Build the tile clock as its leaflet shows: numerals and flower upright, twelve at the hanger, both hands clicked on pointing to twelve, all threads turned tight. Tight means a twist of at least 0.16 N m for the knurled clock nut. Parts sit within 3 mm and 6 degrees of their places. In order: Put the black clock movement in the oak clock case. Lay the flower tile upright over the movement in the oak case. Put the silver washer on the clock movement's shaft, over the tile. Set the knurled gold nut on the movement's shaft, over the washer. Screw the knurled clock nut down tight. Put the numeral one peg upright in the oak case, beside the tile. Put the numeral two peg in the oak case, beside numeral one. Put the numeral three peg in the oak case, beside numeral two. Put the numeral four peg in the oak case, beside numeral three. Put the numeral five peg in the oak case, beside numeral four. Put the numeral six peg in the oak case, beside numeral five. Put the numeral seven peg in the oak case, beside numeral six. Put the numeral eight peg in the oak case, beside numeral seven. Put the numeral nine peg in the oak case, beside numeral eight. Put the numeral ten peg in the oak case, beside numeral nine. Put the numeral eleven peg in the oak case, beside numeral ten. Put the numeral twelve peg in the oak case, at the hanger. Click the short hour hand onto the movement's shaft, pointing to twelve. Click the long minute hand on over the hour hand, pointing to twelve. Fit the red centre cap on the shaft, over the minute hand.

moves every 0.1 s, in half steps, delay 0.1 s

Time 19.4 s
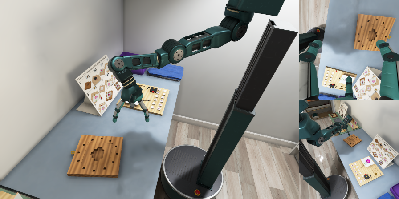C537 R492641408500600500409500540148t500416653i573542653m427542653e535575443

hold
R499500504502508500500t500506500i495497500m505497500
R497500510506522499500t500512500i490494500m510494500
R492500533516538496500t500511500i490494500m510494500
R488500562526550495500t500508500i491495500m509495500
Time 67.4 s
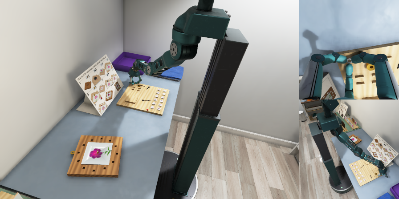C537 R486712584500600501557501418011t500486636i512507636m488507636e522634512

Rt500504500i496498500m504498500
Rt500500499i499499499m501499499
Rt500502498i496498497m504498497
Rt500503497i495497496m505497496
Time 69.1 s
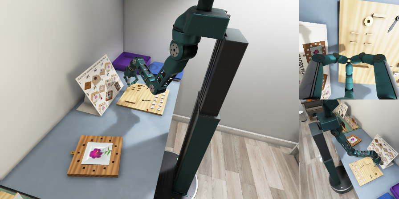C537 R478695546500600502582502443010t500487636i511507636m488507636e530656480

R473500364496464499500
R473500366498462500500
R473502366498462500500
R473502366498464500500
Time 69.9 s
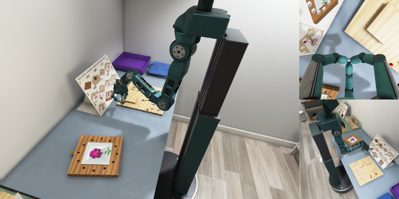C537 R467695488499600502600501494010t500487636i511507636m488507636e541661458

R473502366498464500500
R473502366496464500500
R473502364496462499500
R473500364498464500500
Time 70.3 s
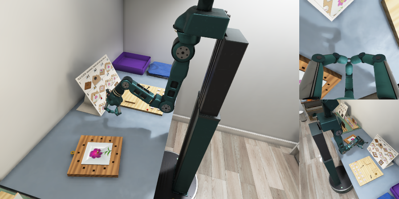C537 R461695459499600501598501521010t500487636i511507636m488507636e540661455

R473500364498464500500
R473500364498464500500
R473500364498464500500
R473500364496464500500
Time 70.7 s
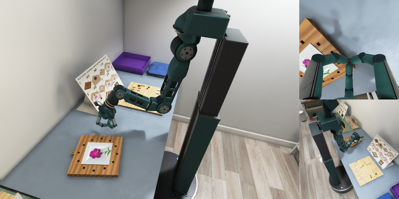C537 R456695430499600501589500546010t500487636i511507636m488507636e531660450

R476504370496464500500
R477512380498468500500
R483520409498476500500
R489526443498484500500
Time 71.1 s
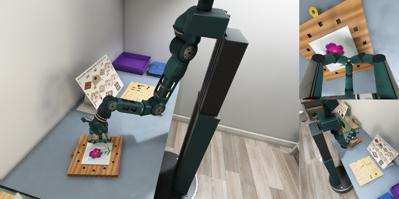C537 R451697403500600501575500566010t500487636i511507636m488507636e521656442

R495522472
hold
hold
R500504500
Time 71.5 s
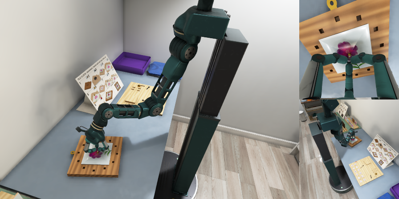C537 R450700398499600500571500570010t500487636i511507636m488507636e520655440

R500520500
R500534502
R500536502
R500530502
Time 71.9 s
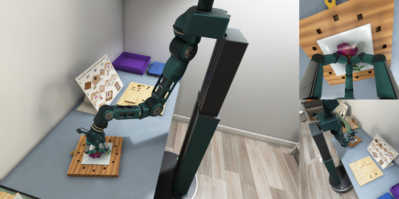C537 R450706398500600500571500570010t500487636i511507636m488507636e521656441

R500516500
R500506500
hold
hold
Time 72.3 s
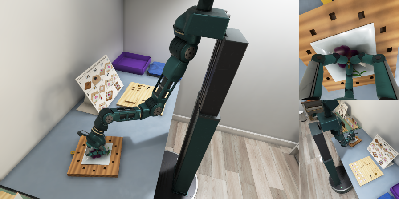C537 R450709398499600500571500570009t500487636i511506636m489507636e521656441

R500498500t500502499i497498498m503498498
R500496500t500501499i499499499m501499499
Rt500499500i501500500m499500500
R500498500t500498500i501501500m499501500
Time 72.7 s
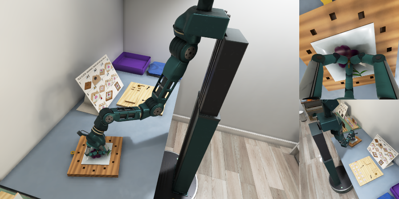C537 R450708398499600500571501570010t500487636i511506636m488507636e521656441

R500496500t500497500i502501500m498501500
R500494500t500497500i504502500m497502500
R500478500t500494500i506504500m494503500
R500460500
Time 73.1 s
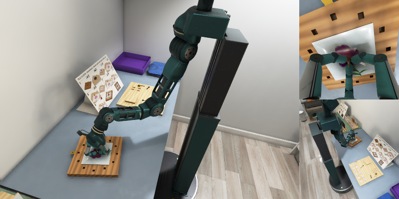C537 R450706398499600500571501570018t500482636i515509636m485509636e521656441

R500450500
R500450500
R500468500
hold
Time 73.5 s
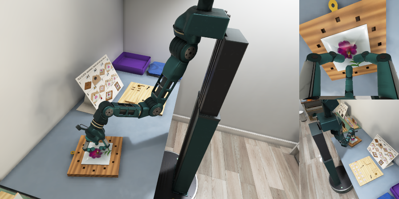C537 R450696398499600500571501570025t500479636i518510636m482510636e520655440

hold
hold
Rt500503502i500500503m500500503
Rt500517507i500500511m500500512
Rt500534508i501501520m499501520
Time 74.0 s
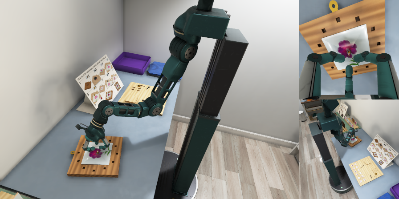C537 R450697398499600500571501570023t500484640i519511641m481511641e520655440

Rt500546499i496498519m504498519
Rt500538491i495497513m505497512
Rt500523488i495497505
Rt500508494
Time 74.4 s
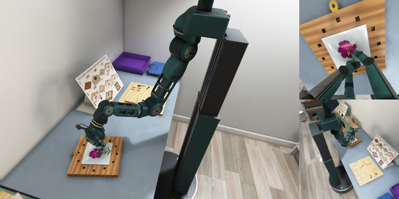C537 R450697398499600500571501570032t500532637i518510662m483510661e520655440

Rt500500501i497498499m503498499
Rt500492506i495497492m510494490
Rt500479513i496498476m503498475
Rt500471515i501501459m499501460
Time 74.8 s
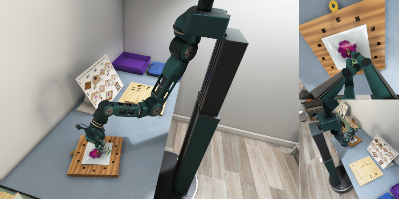C537 R450697398499600500571501570011t500525642i509505652m494504650e520655440

Rt500479510i508505461m490506464
Rt500481510i506503477m493504475
Rt500487507i499499486m499500488
Rt500492502i502501496m498501496
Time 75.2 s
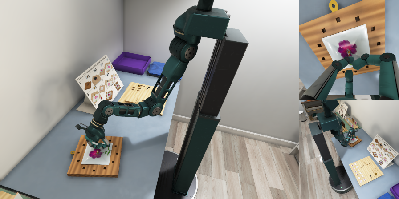C537 R450697398499600500571501570011t500506651i515509615m484509615e520655440

Rt500494502
R504496514
R509488537500504500500
R519486568500510500500
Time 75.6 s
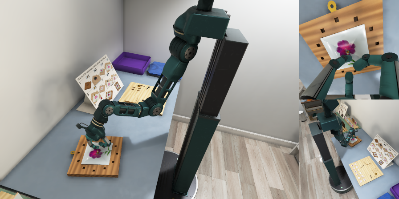C537 R451695402499600500572501569010t500500653i517510613m483510613e521656442

R527492601500514500500
R531498621500518498500
R534500627500520498500
R534500629500518500500
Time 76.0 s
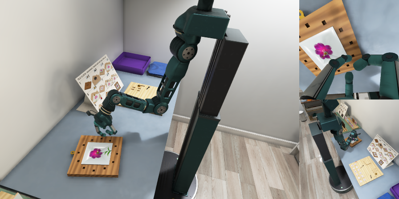C537 R457694427499600499581501559010t500500653i517510613m483510613e532660451

R534500629502518500500
R534502629502518500500
R534502631502520498500
R532500631502520498500
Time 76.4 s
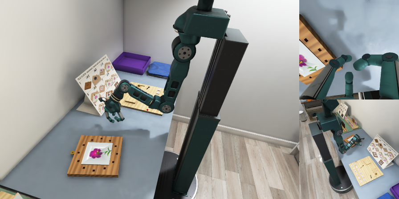C537 R465694455499600499588501547010t500500653i517510613m483510613e542661456

R532500631502518500500
R534502629502518500500
R534502629502518498500
R532500631502520498500
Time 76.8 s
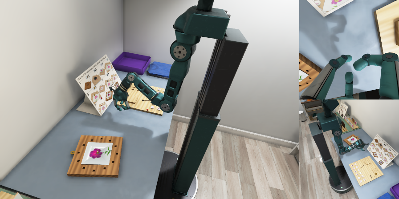C537 R473694483499600498594501534010t500500653i517510613m483510613e542661458

R533500633502520500500
R533500633502518500500
R532500631502518498500
R532500631502520498500
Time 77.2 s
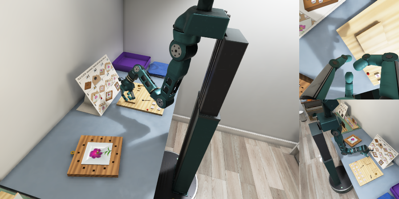C537 R480694511499600498598501520010t500500653i517510613m483510613e537660468

R532500631502520500500
R533500633502518500500
R535500633504518498500
R534498631502520498500
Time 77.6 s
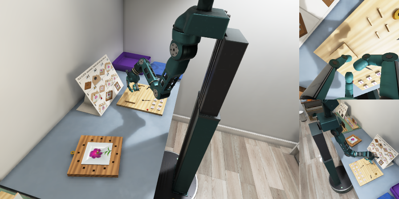C537 R488695540499600499600501506010t500500653i517510613m483510613e534655485

R532498629502520500500
R532504625502518500500
R530510615502516500500
R523518590502512500500
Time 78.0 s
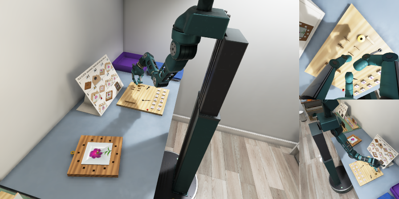C537 R495696567499600498600500492010t500500653i517510613m483510613e533644504

R513526555504508500500
R505522526
R501510508502502500500
hold
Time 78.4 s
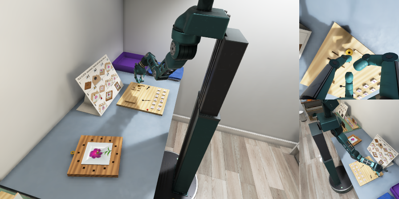C537 R497700575500600499599500488010t500500653i517510613m483510613e533640510

hold
R500518500
R498534500
R498532500
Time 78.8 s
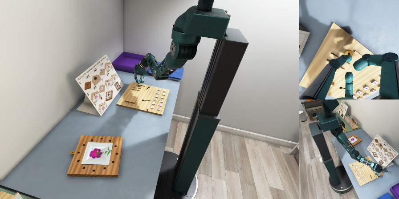C537 R497703575500600500599500488010t500500653i517510613m483510613e533640510

R500520498
R500510498
R500508500
R497508508
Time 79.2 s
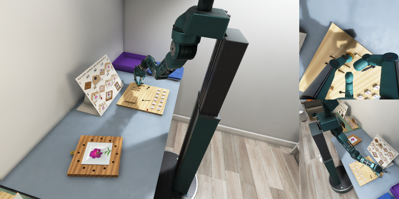C537 R497705575499600500599501488011t500501652i517510613m483510613e532639510

R494508519
R491506527500500500500t500496502
R491506527t500495503
R491504525t500494504
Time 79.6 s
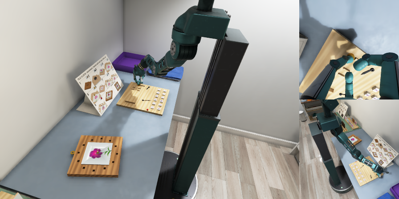C537 R495706580499600500599501488012t500504650i517510613m483510613e531633516

R491504523t500493504
R494504515t500492505
R497502504t500491505
R498496500t500491505
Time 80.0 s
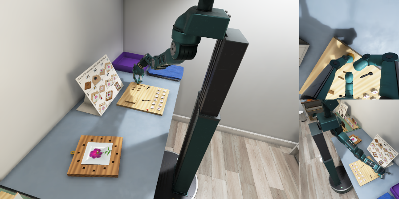C537 R494705583499600500599501488011t500502651i517510613m483510613e529627521

R498488500t500491504
R498470500
R500456498t500502499
R502468498t500505498
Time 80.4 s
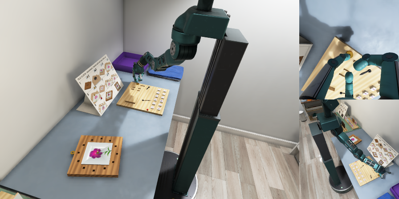C537 R494700583499600500599501488013t500495655i517510613m483510613e530630518

Rt500505498
hold
hold
hold
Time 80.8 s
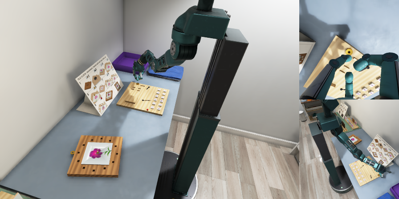C537 R494698583499600500599501488010t500499653i517510613m483510613e530631518

Rt500488504i503502511m497502511
Rt500462508i518510531m482510531
Rt500440505i541524538m459524538
Rt500437496i549528525m451528525
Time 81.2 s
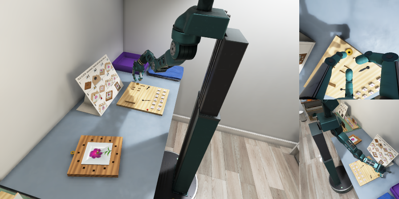C537 R494698583499600500599501488063t500462661i536521645m465520645e530631518

Ri534519508m466520508
Rt500476493i518511499m481511499
hold
hold
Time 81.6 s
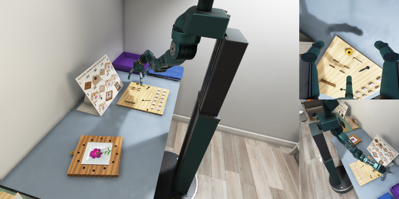C537 R494698583499600500599501488148t500417653i572542652m427542652e530631518

R500500500500510500500t500504499i497498500m503498500
R500500500500520500500t500511499i491495500m509495500
R498500500500522500500t500513500i489494500m510494500
R500500498500524500500t500510500i490494500m510494500
